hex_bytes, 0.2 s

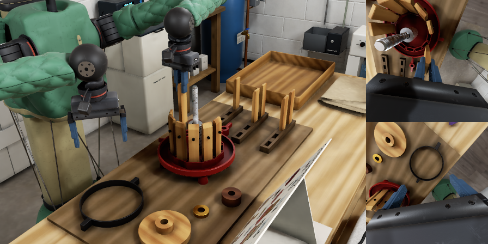R -230 533 873, 0 100 0, -98 0 -19, 110. L -22 523 1149, 0 100 1, -81 0 58, 11. Camera 1629, -2 49 87, 100 3 0

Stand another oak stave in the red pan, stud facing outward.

80080080080080080000093D81C897800800800FFF
